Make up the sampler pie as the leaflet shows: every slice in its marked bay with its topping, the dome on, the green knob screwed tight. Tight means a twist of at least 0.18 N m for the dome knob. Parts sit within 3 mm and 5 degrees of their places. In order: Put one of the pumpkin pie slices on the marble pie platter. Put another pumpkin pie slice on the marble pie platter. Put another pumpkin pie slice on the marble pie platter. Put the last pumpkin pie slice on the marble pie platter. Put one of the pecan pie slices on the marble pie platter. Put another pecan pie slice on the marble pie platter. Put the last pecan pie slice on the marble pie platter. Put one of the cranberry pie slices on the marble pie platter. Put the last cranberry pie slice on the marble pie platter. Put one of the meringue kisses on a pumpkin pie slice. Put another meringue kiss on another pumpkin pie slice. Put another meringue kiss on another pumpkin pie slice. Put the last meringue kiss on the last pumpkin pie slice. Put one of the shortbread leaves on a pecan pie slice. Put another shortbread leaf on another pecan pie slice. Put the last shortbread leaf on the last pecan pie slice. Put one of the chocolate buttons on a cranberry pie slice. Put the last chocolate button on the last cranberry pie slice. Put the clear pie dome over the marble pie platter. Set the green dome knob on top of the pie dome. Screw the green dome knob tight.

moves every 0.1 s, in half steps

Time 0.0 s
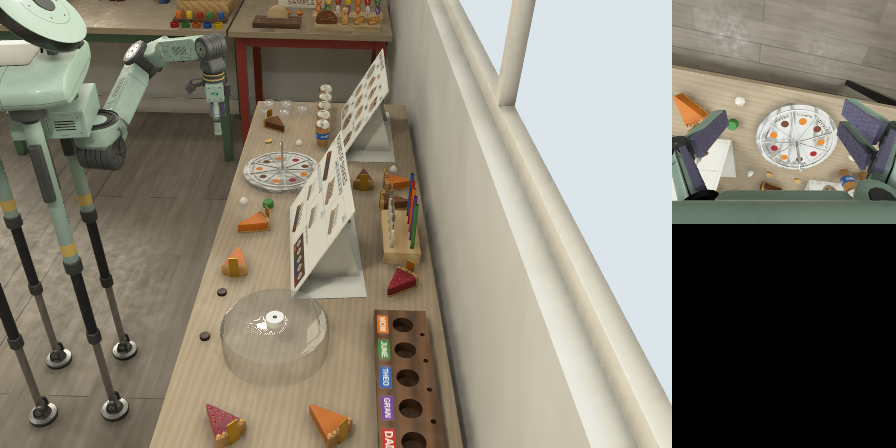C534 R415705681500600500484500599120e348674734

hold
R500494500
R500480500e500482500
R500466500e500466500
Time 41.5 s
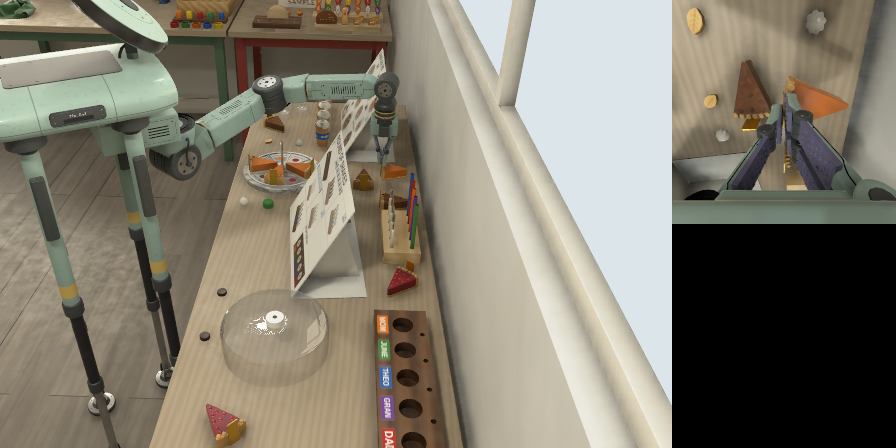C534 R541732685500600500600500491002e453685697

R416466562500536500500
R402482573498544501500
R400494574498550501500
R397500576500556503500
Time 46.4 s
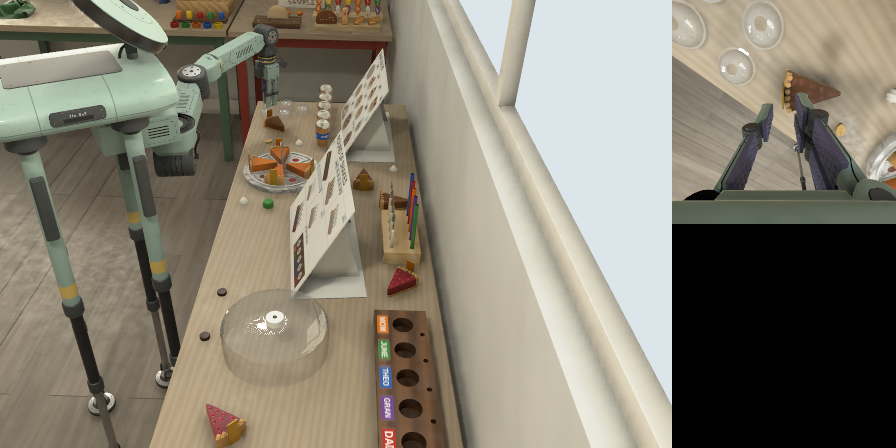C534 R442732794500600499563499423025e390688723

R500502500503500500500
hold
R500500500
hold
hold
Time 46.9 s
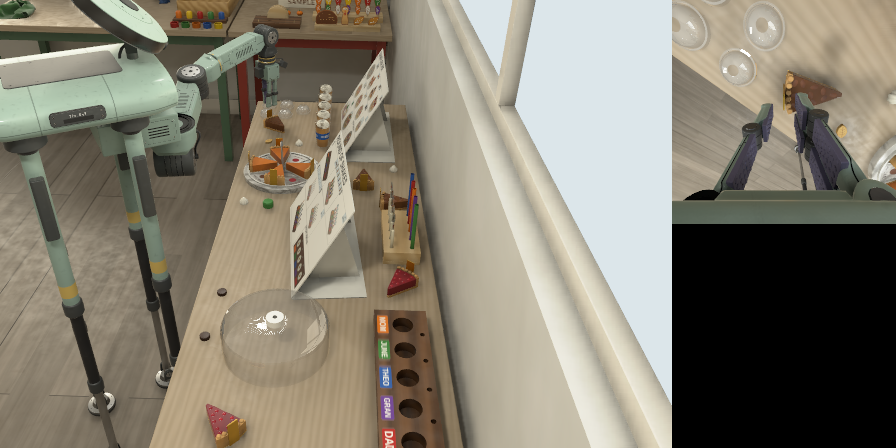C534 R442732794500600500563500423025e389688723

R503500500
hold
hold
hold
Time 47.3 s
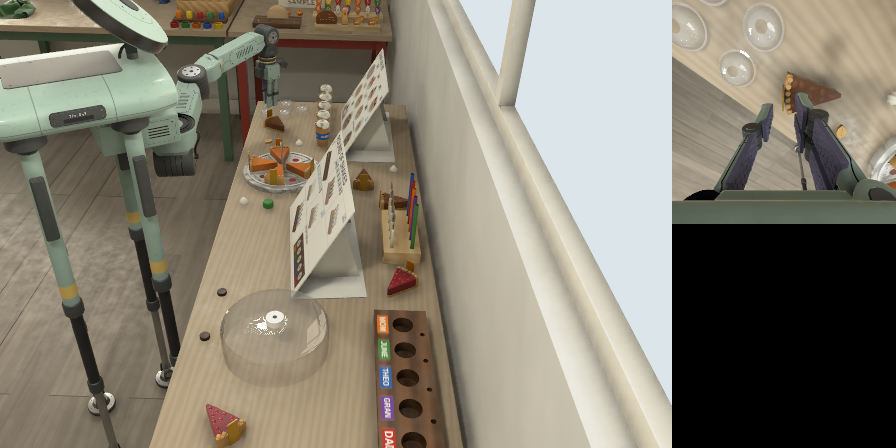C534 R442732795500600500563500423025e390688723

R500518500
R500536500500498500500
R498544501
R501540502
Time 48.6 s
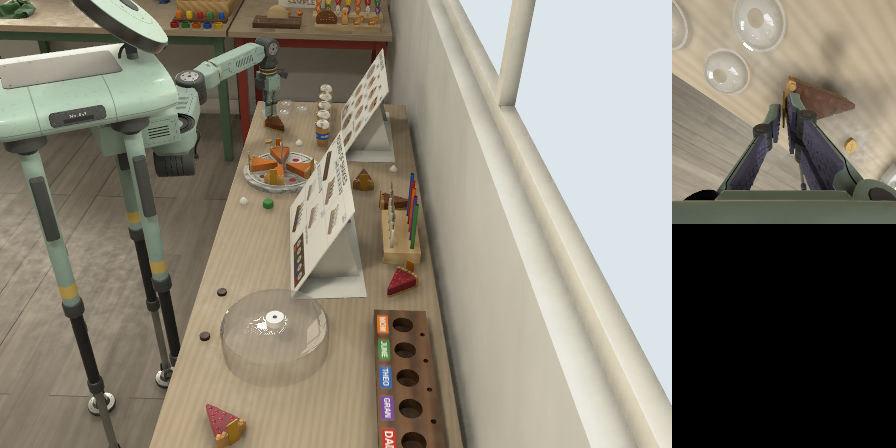C534 R442743795500600500564500423003e387693724

hold
hold
hold
hold
hold
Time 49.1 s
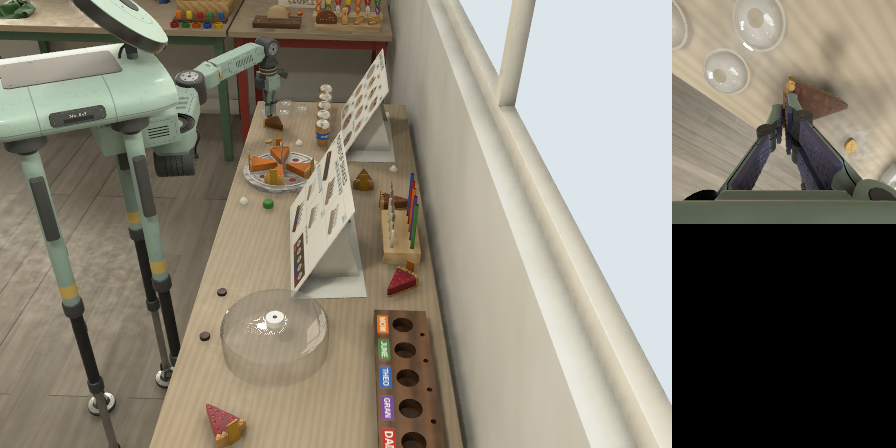C534 R442743795500600500564500423002e387693724

R499482498
R498462491
R492448466
R485446438500498500500
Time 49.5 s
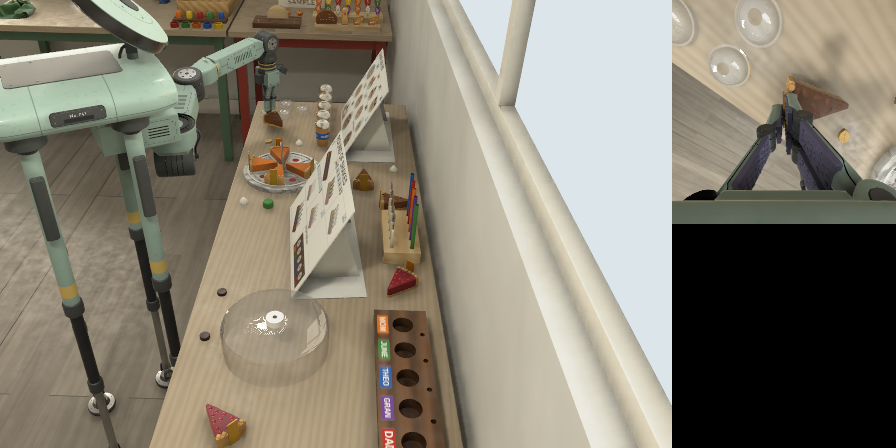C534 R441736791500600500564501423002e384690723

R479456410499496498500
R475468391497494500500
R471478383497494500500
R473482382497492500500e420492471
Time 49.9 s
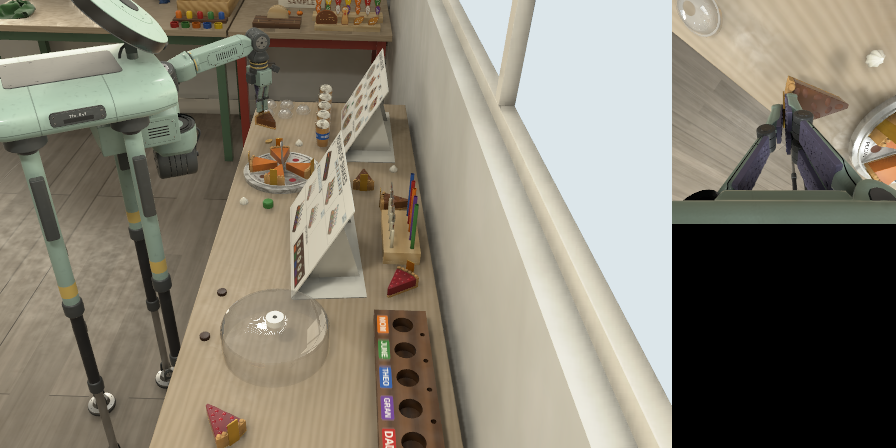C534 R436728769500600502567501426002e363684717

R477484384496492501500
R482486381496492501500
R492484380497492500500
R500484382497492500500
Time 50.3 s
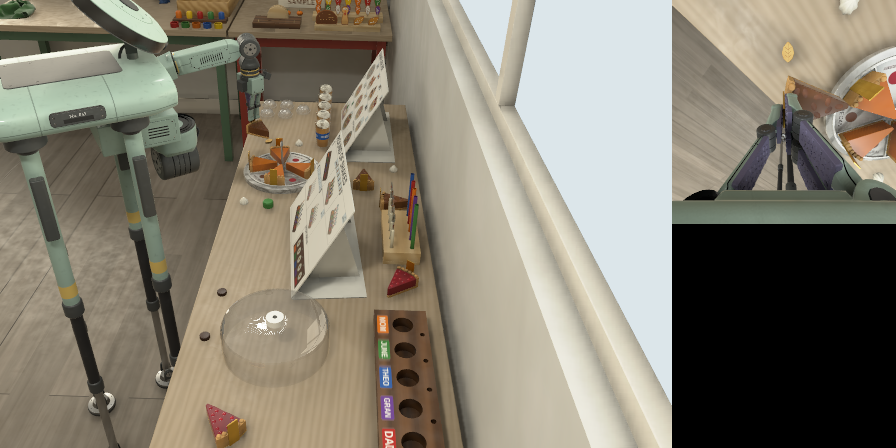C534 R432725744500600502571501430002e350682710

R519488387496492501500
R533494399496492501500
R539512420
R534532439499496498500
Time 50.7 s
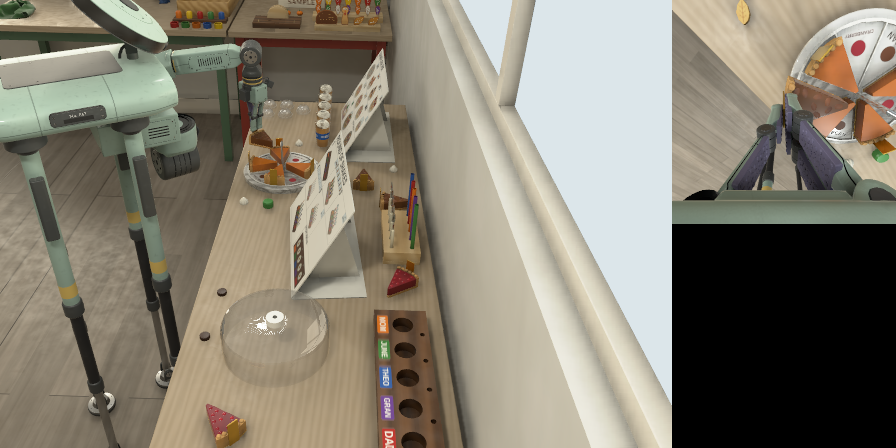C534 R438725722499600501575501434002e350677709

R522538466
R509536486
R503520498
hold
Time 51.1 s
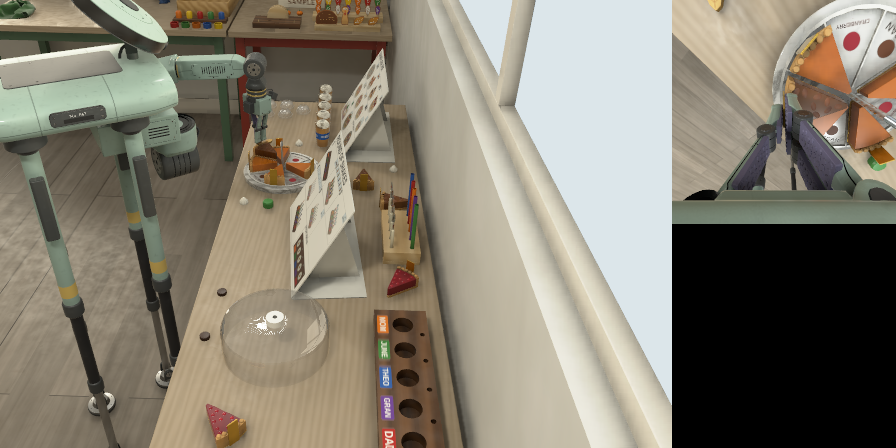C534 R441732717500600500576500435002e351679710

R500500500
hold
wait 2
R500514500
R501526502
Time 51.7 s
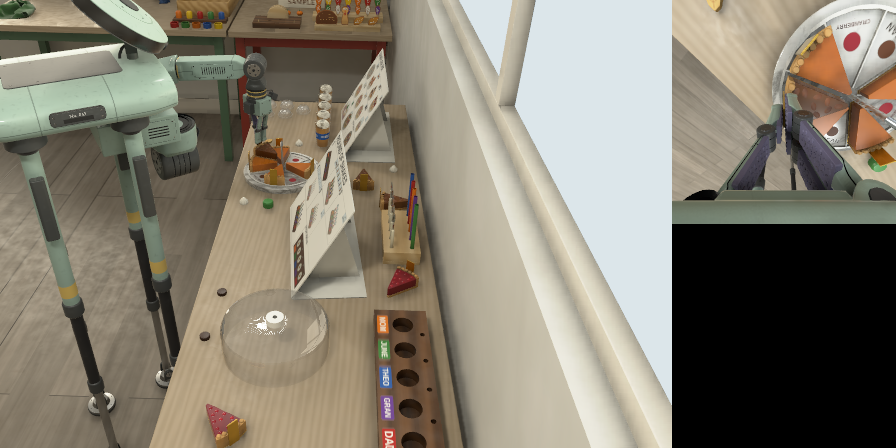C534 R441733717500600500576500435002e351680710

R501526502
R500520500
R499512498
R500508500500502500510
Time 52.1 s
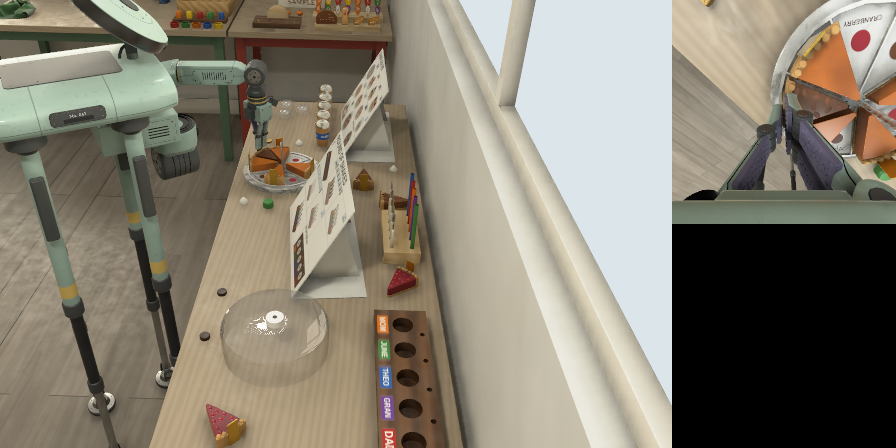C534 R441738717500600500576500435002e351682711

hold
hold
hold
hold
hold
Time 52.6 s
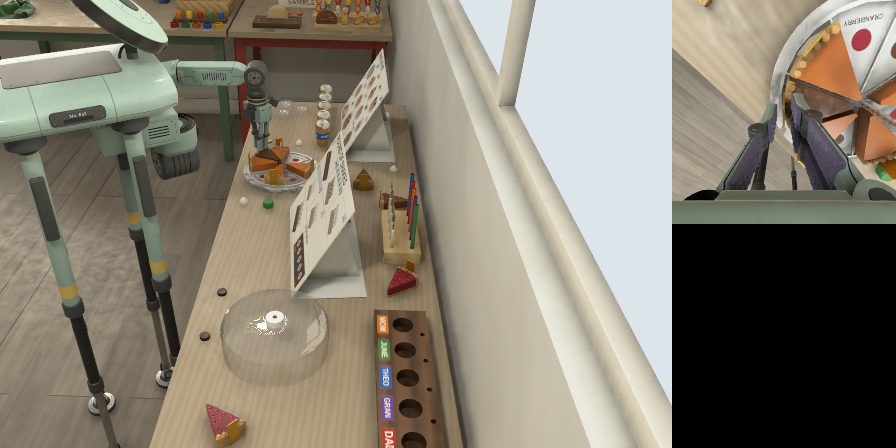C534 R441738717500600500575500434016e351682711

R500480500
R504460499500500500503
R519446495500504500500
R541444491500508500509
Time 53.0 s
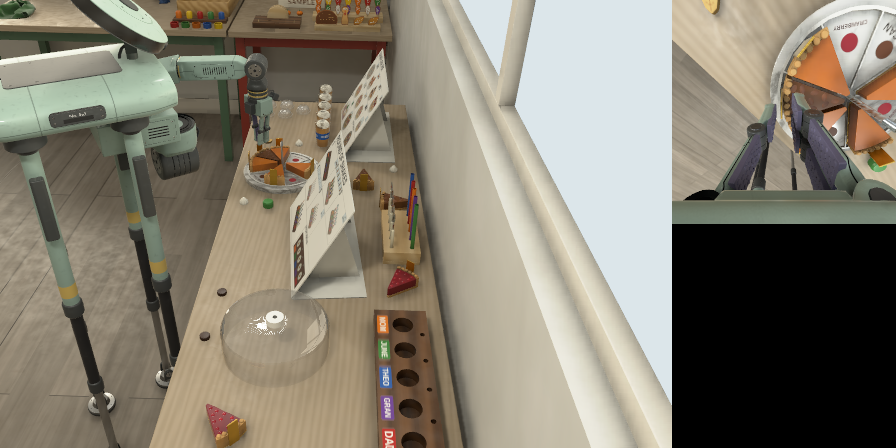C534 R442733717500600500575500434018e353679711

R569458485500514500500
R595474480500522500504
R613492476500528500500
R616506474500532500500
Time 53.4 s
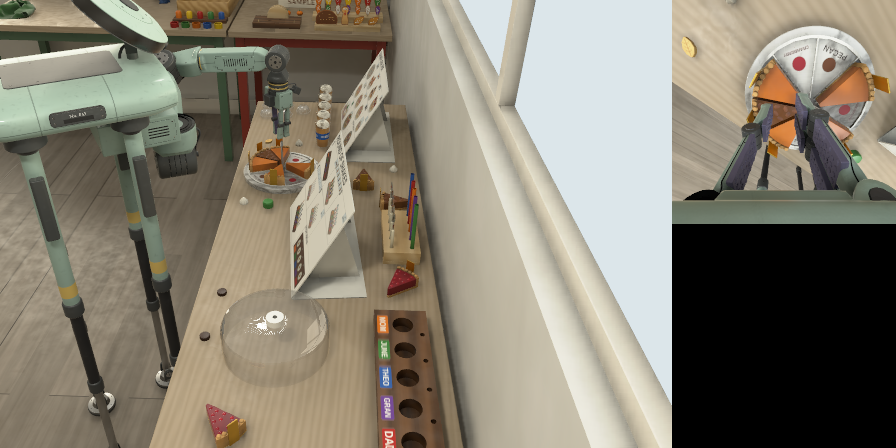C534 R459724714500600500565500424026e373675716

R617512468500536500500
R613512464502538499500
R613512456500540497500
R607514449500538497500
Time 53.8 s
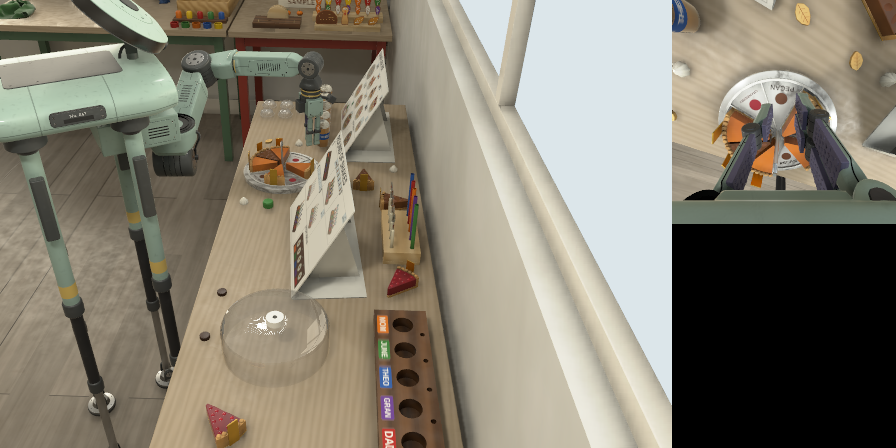C534 R488727705499600500538500408026e399676719

R603514441500538497500
R600514433502536499500
R597514426500534500500
R593514424500532497500
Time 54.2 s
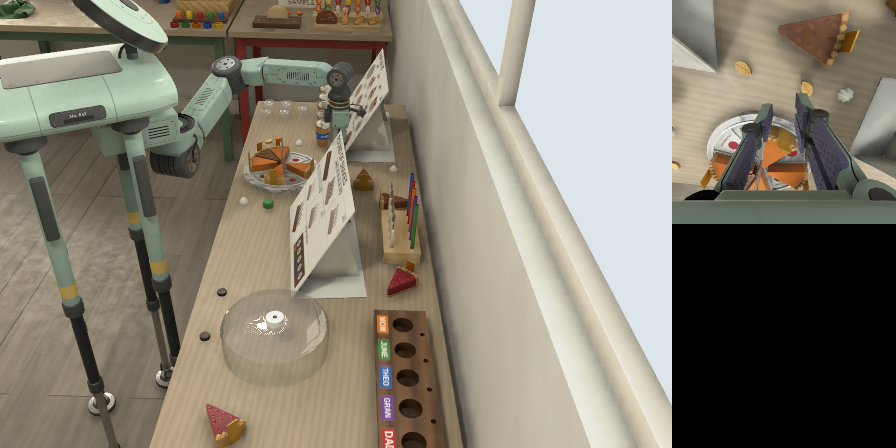C534 R507729693499600500515500401026e424678714

R586514429500526497500
R574512436500520497500
R556508452500512497500
R537506469
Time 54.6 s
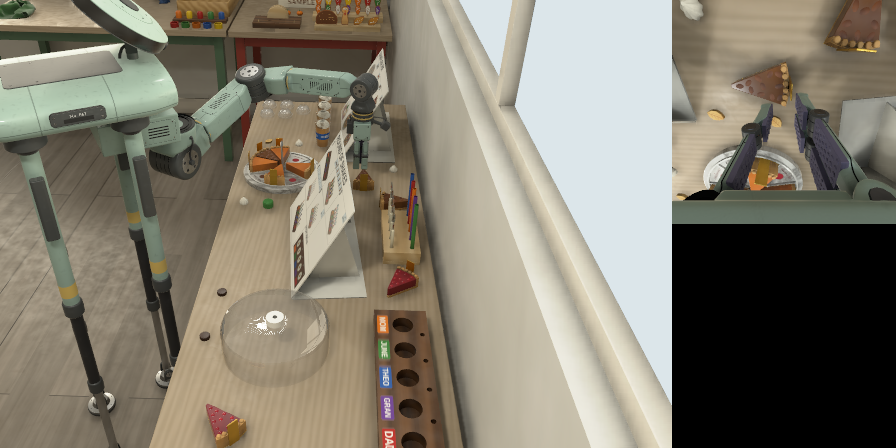C534 R527732677500600500496500400026e441681705

R516504488
R505502496
R500500500500500500500
hold
R500504500
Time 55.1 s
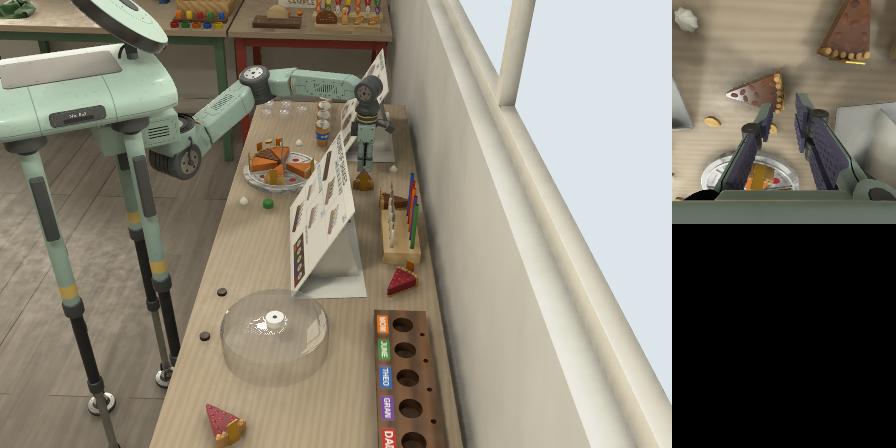C534 R529732675500600500496500400026e444681704

R501518502
R501534502
R500542500
R500542500
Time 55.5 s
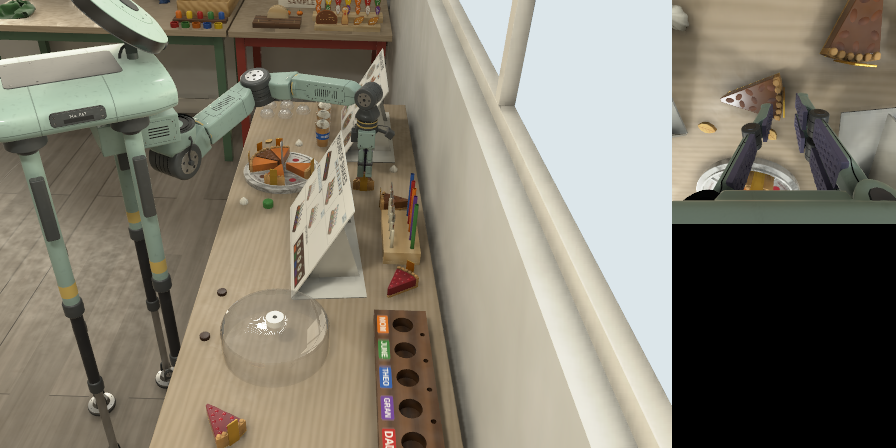C534 R529739675500600500496500400026e444684705

R498530501
R500512500
R500504500
hold
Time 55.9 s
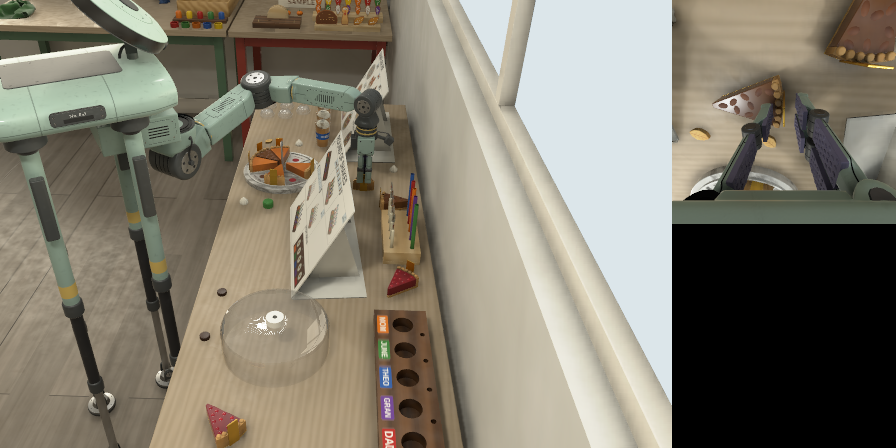C534 R529743675500600500496500400026e444686705

R500500500500500500474
hold
R500500500
hold
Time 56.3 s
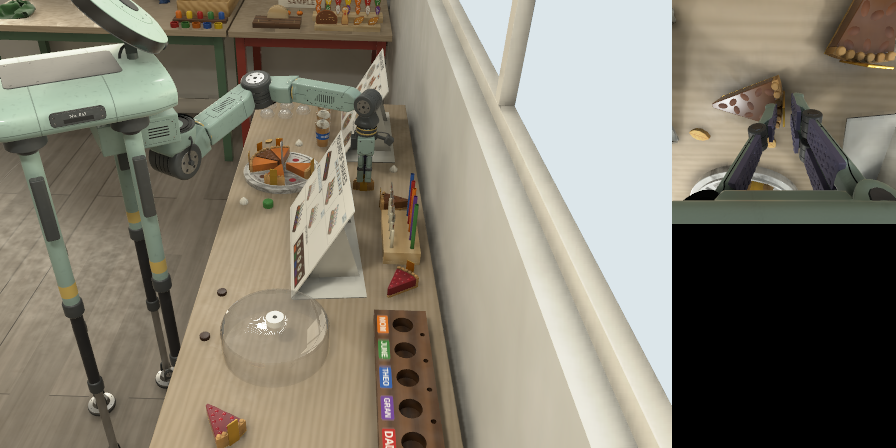C534 R529743675500600500496500400012e444686705

hold
hold
hold
hold
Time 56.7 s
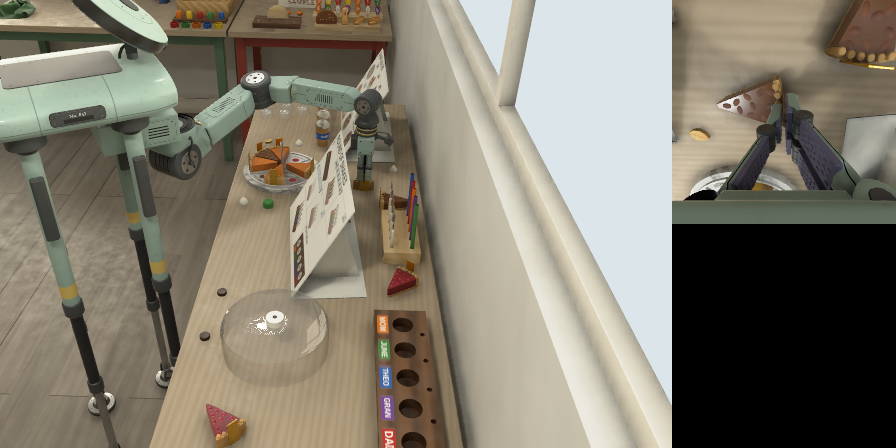C534 R529743675500600500496500400002e444686705

hold
hold
R495484506
R489468516500496500500
R474462538500478500500
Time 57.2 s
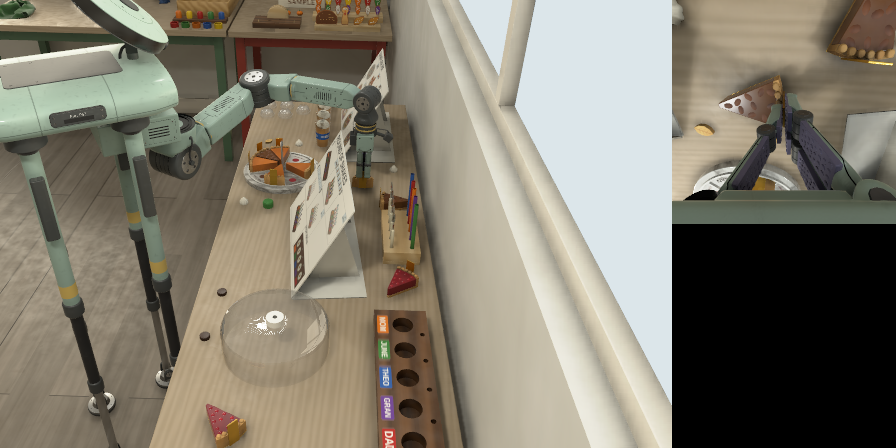C534 R528740677500600500498500400002e442684706

R461466558500458500500
R457474566500442500500e446486529
R459480562500430500500
R463486556500424500500
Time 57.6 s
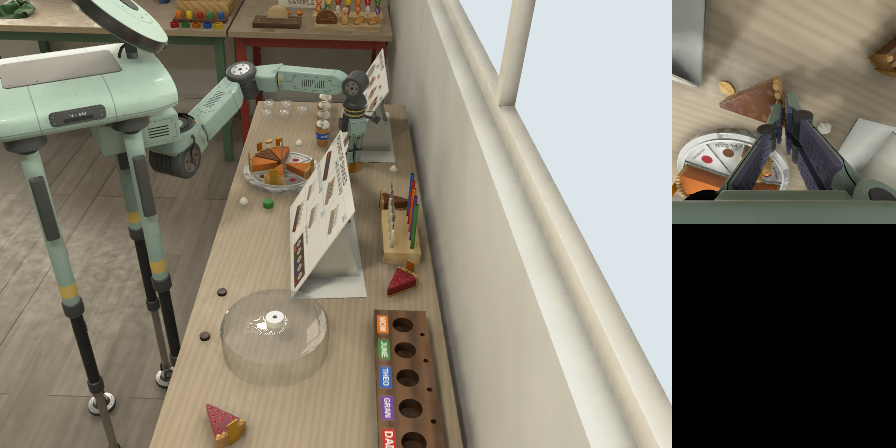C534 R519734690500600500539500408002e431680711

R465488552501424502500
R463488551501422502500
R462488546500422500500
R460490543500424500500e454490512
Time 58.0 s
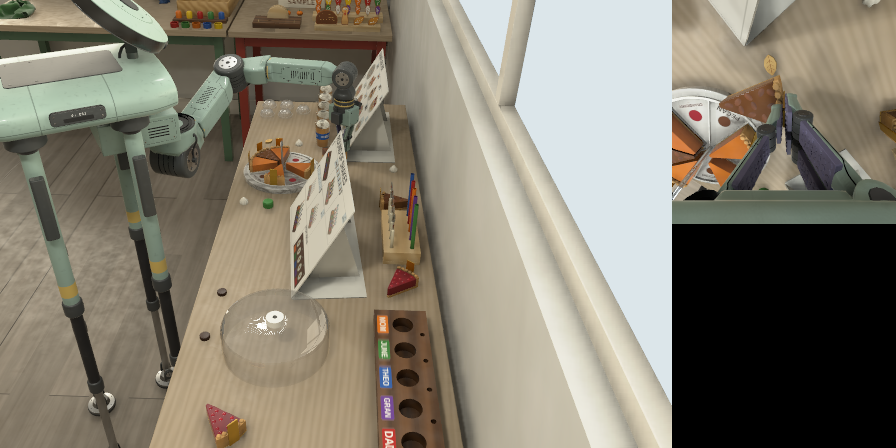C534 R511731701500600500584500446002e421676714

R455488540500424500500e455506517
R447488533500424500500e448498515
R439490526498426501500e442486509
R430492514500428503500e435502514
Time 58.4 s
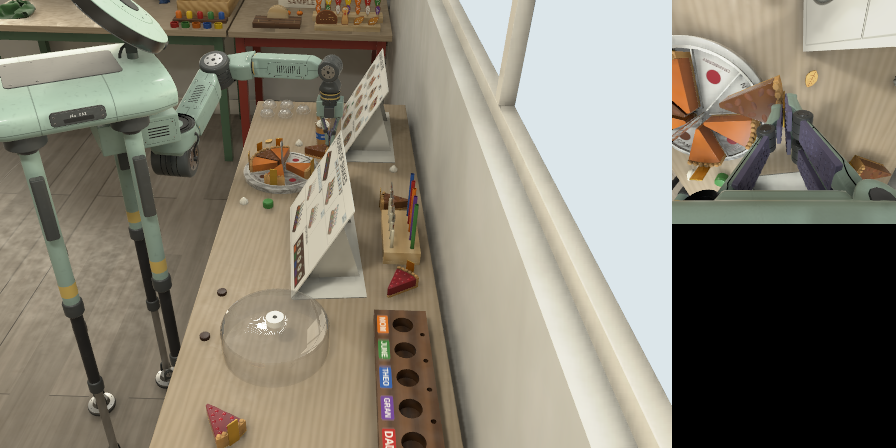C534 R499729708501600500600499500002e409675717

R428500502500436503500e433508514
R448514497501460502500
R473522498498484501500
R492518499498496501500
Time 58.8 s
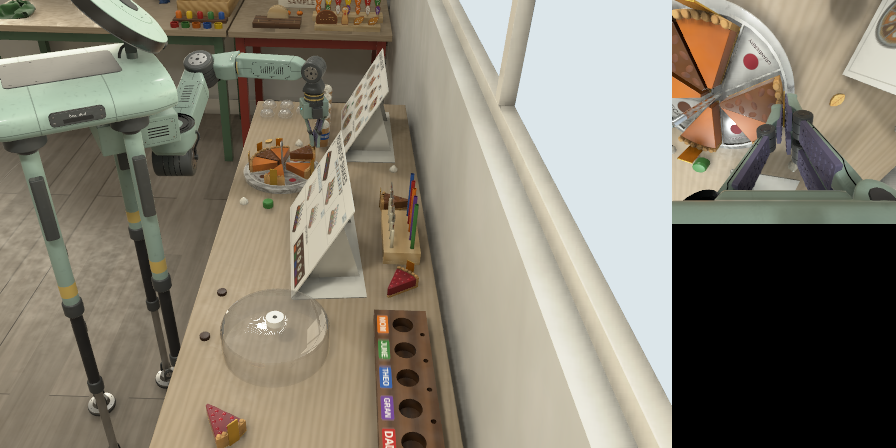C534 R488731708500600500595500532002e398676719

hold
hold
hold
hold
R502514499
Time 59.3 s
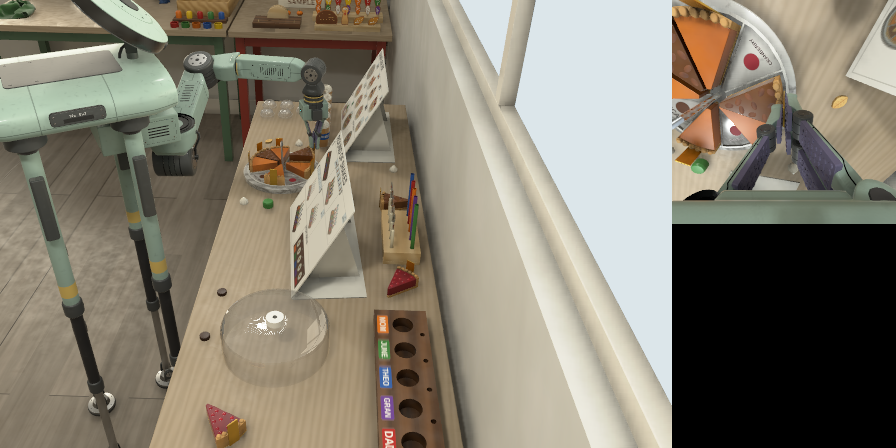C534 R487732708500600500595500532002e398676719

R502526499
R502528499
R500520500
R498512501
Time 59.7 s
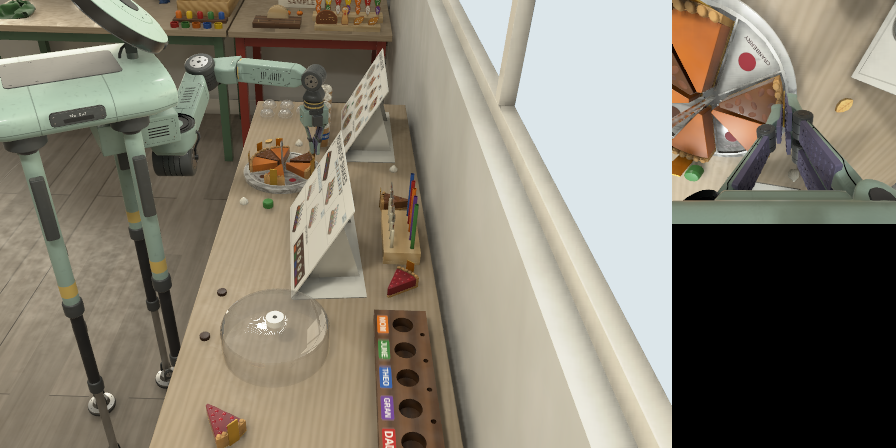C534 R488738708500600500595500532002e398679720

R498506501500500500510
R500502500
hold
hold
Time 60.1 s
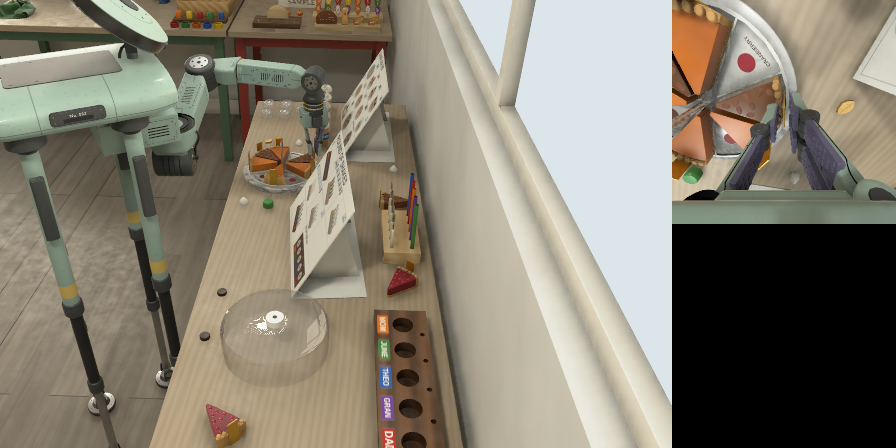C534 R488738708500600500595500532016e398679720

hold
hold
R502482499
R505462494500500500504
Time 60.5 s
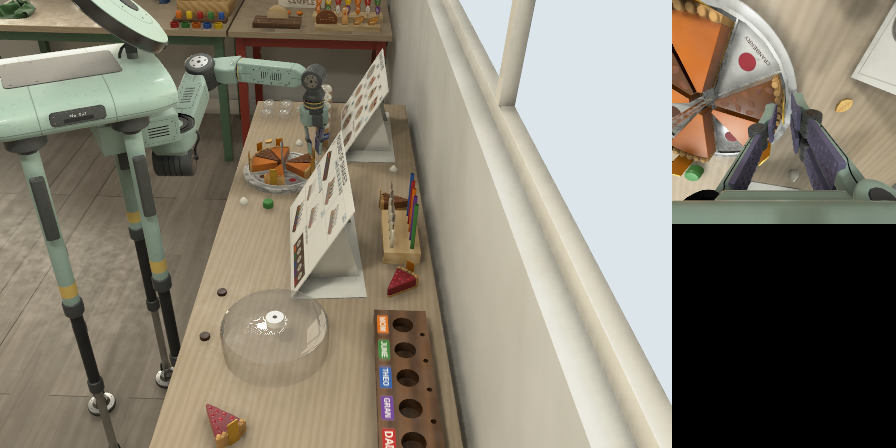C534 R488736708500600500595500532016e398678720

R523454475500502500500
R545460453500506500509
R565474433500514500500
R578486420500518500500
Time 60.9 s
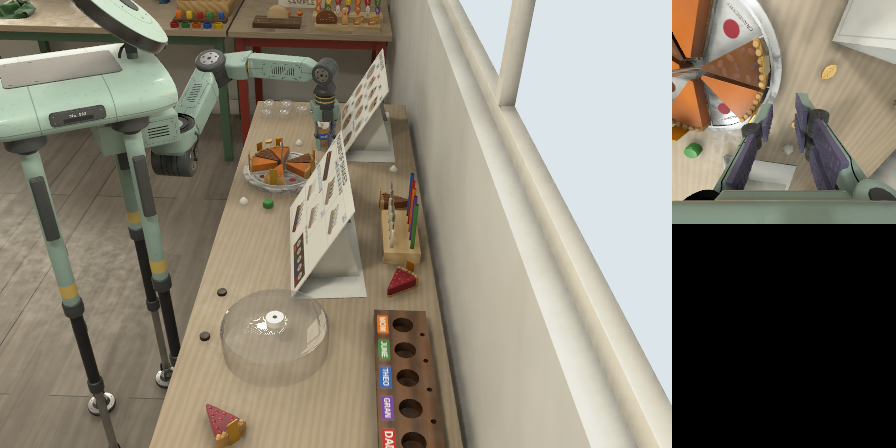C534 R499728697500600500597500525026e408674717

R584496413500522500500
R584502413500524500500
R584504413502526499500e599514462
R584504413500526497500
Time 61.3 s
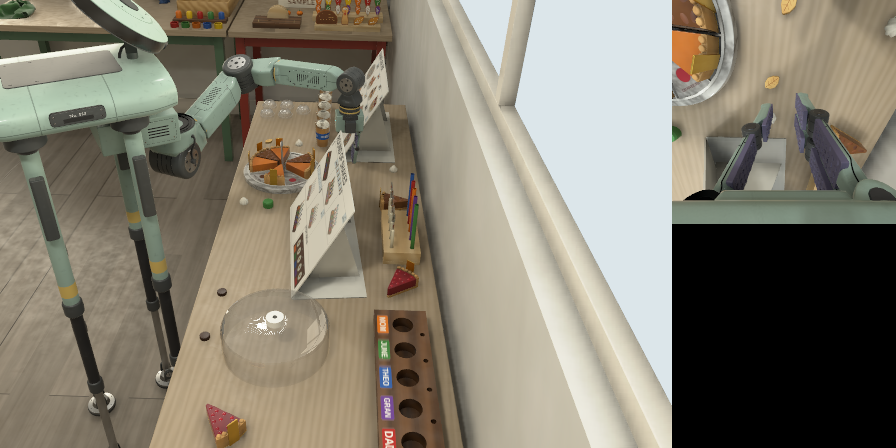C534 R518728677499600500600501507026e431675709

R583504414499526498500
R583504414500524500500
R578504418502520499500
R569504429500514497500
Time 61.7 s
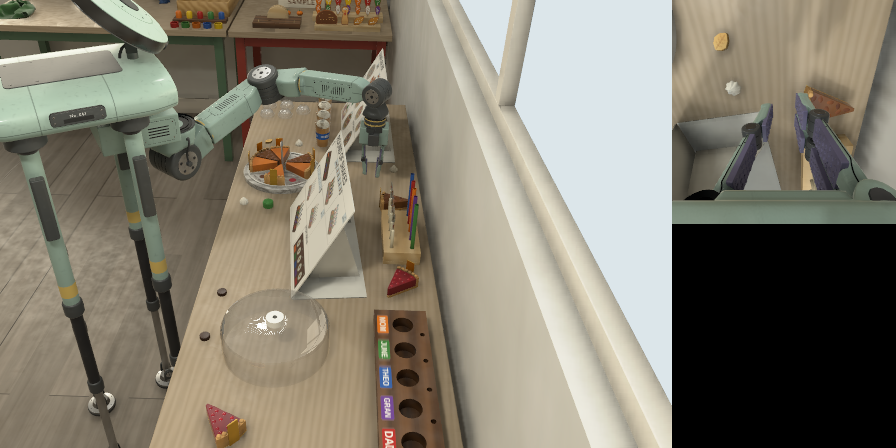C534 R533729661499600500600501491026e451677696

R551502448
R531502468500502497500
R515502486
hold
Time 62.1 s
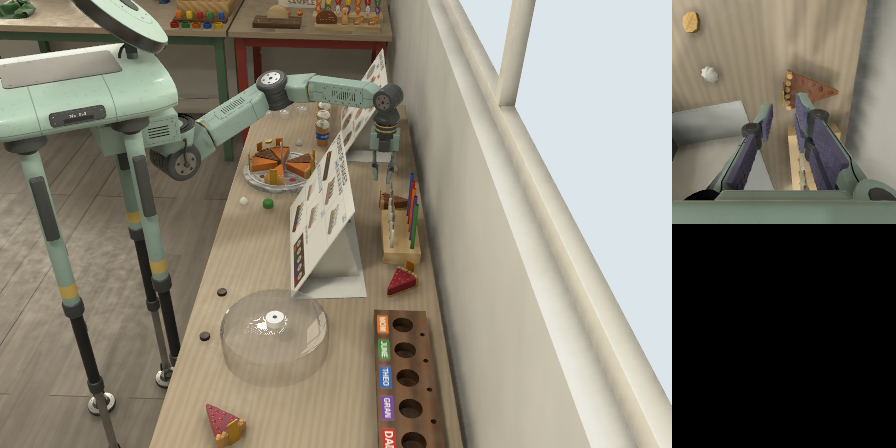C534 R541729653500600500599500488026e459679688

hold
hold
R500524503500502500500
R498548504
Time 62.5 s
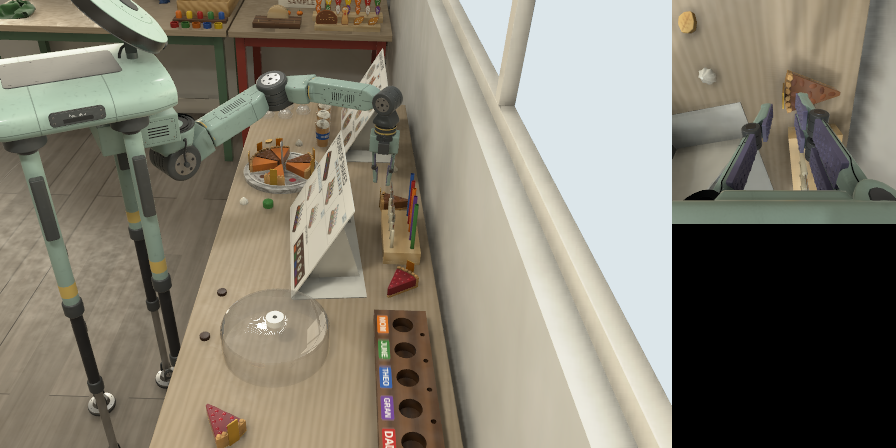C534 R541733653500600500599500487026e459679689

R498558504
R498552504
R498536501
R500516500
